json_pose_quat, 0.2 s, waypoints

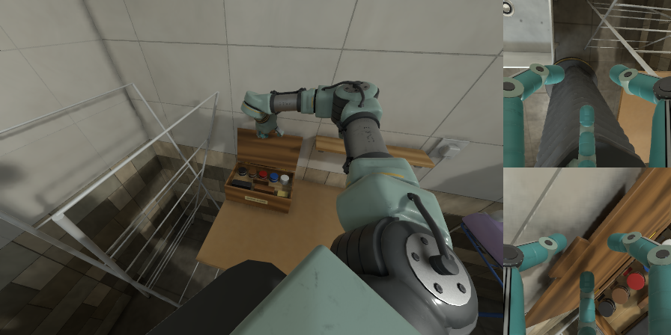R 567 -545 310, 22 -63 -74, -59 52 -62, 49, tips 0 -33 147, 28 16 147, -28 16 147. L 332 299 500, 26 0 -97, 91 -34 24, 55, tips 0 35 147, 30 -18 147, -31 -18 147. Base. Head -38 42. Camera 91 -52 703, 58 -46 -67, -61 -79 0
{"right": {"position": [0.567, -0.545, 0.310], "rotation": [0.010, 0.333, -0.871, 0.360], "gripper": 0.049, "thumb": [0.000, -0.033, 0.147], "index": [0.028, 0.016, 0.147], "middle": [-0.028, 0.016, 0.147]}, "left": {"position": [0.332, 0.299, 0.500], "rotation": [0.074, 0.812, 0.568, 0.106], "gripper": 0.055, "thumb": [0.000, 0.035, 0.147], "index": [0.030, -0.018, 0.147], "middle": [-0.031, -0.018, 0.147]}, "base": [0.000, 0.000, 0.000], "head": [-0.662, 0.735]}

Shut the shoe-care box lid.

{"right": {"position": [0.569, -0.547, 0.299], "rotation": [0.013, 0.334, -0.870, 0.362], "index": [0.028, 0.017, 0.147]}, "left": {"rotation": [0.075, 0.812, 0.568, 0.110]}, "head": [-0.651, 0.732]}
